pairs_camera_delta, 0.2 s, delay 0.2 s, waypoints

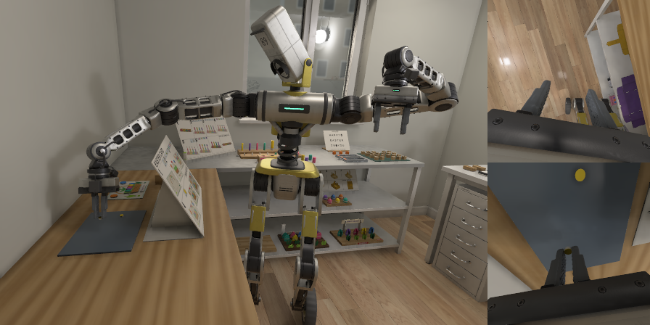R -474 172 865, 3 100 -1, 99 -3 16, 12. L 426 -98 766, -14 99 -4, -95 -13 29, 60. Base. Camera 495, 4 -96 -29

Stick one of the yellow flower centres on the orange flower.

R: position x=-46 y=-39 z=+67 rotation rx=-0.2 ry=-0.3 rz=+0.4 grip=-2 | L: position x=-1 y=+0 z=-1 | base forward=+0 left=+0 turn_left=+0.0
